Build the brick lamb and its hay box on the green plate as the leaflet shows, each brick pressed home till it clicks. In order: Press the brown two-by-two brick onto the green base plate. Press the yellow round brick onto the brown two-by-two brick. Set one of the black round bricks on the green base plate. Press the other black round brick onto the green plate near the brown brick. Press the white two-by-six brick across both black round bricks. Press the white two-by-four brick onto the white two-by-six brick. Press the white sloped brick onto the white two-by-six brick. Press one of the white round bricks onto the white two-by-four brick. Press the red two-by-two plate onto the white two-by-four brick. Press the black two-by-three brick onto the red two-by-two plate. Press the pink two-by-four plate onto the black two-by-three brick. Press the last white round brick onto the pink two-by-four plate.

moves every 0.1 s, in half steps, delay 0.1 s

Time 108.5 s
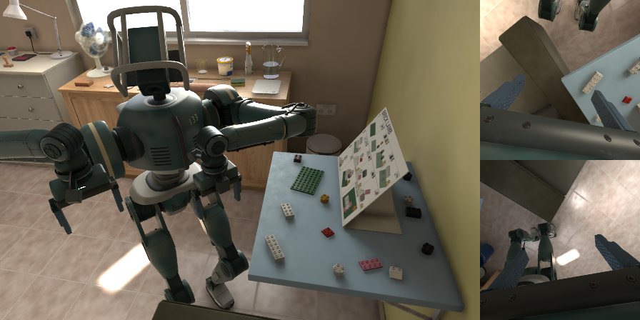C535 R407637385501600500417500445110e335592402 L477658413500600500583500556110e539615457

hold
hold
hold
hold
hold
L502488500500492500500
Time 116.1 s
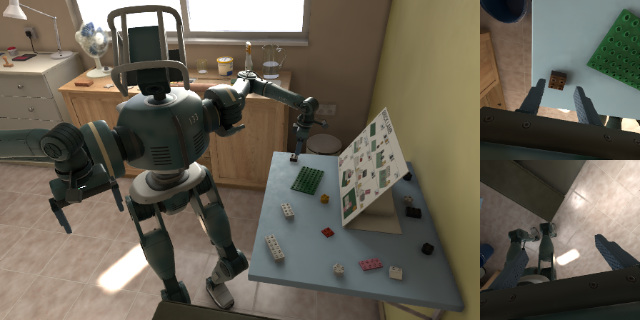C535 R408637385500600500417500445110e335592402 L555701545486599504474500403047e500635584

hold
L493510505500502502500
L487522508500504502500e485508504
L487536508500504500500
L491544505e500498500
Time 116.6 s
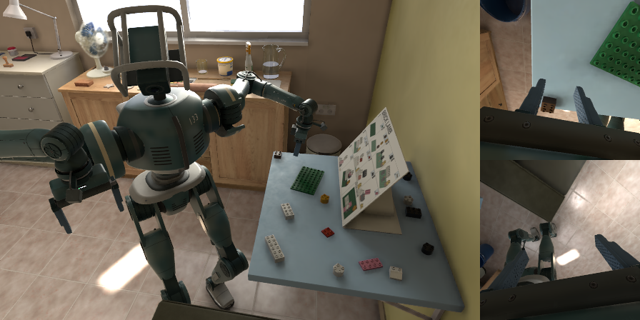C535 R408637385500600500417500445110e335592403 L553704546485599504473500404047e500636584

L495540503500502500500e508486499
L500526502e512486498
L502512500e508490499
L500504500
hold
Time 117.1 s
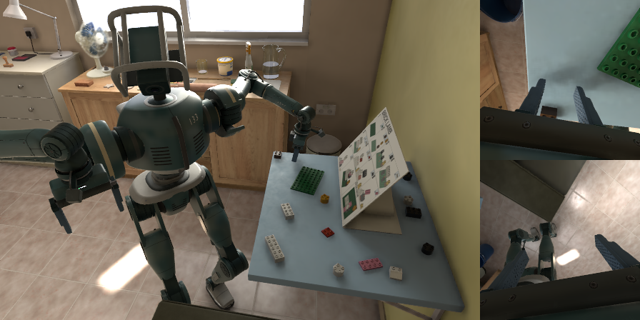C535 R408637385500600500417500445110e335592403 L553712547485599504471500404047e501634584

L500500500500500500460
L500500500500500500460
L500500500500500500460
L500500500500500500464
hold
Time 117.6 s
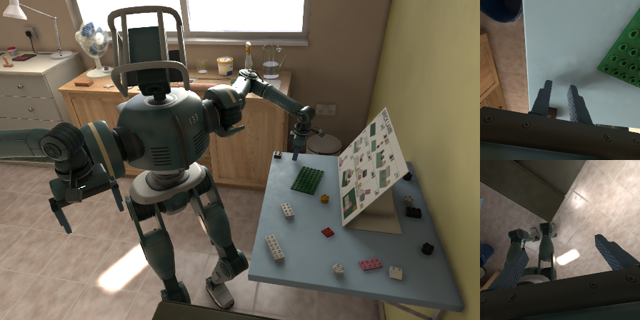C535 R408637385500600500417500445110e335592403 L553712547486599504471500404022e501634584

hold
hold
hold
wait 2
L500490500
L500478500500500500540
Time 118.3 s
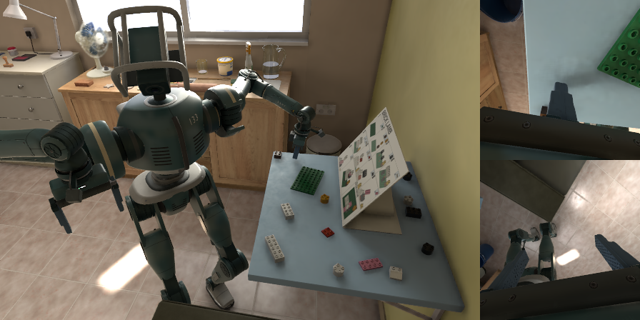C535 R408637385500600500417500445110e335592403 L553712547486599504471500404000e501634584

L500464500500500500540
L500454500500500500540e490494502
L500460500500500500536
L500472500
hold
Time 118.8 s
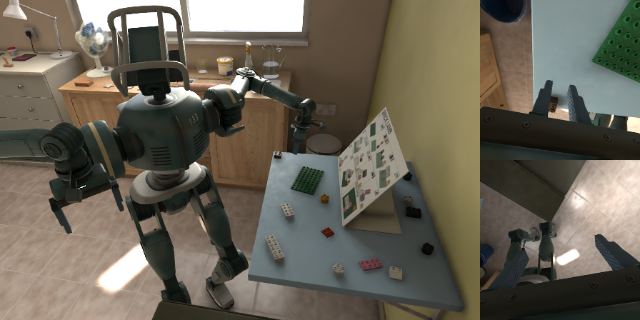C535 R408637385500600500417500445110e335592403 L553703547486599504471500404030e499632585

L500496500
hold
hold
B498499505
B493494518
B487488536
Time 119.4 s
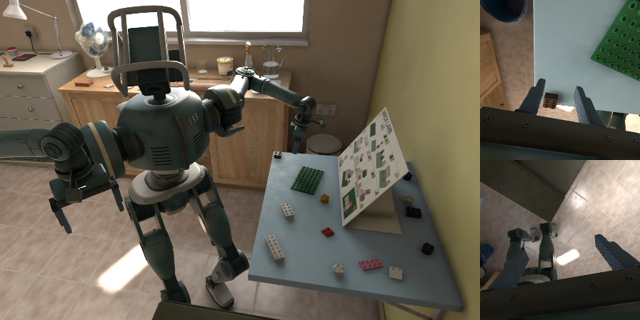C535 R408637385500600500417500444110e335592402 L552701547486599504472500404048e498631585

B482482552
B479478561
B478478562
B480481554
B485486541
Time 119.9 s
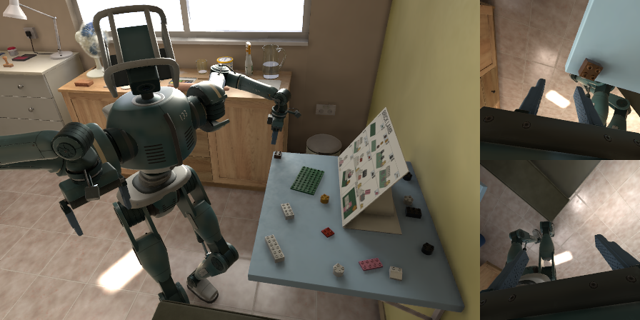C535 R414637385500600500428500431110e339592389 L527701570485599501489500401048e467631598

B492492522
hold
hold
hold
hold
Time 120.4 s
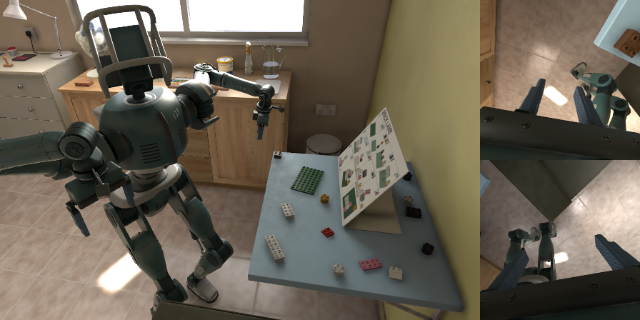C535 R416637386500600500434500425110e341592383 L515701579485599500497500400048e452631602

hold
hold
L504488495501502498500
L510476487500506496500
L529478465499512493500
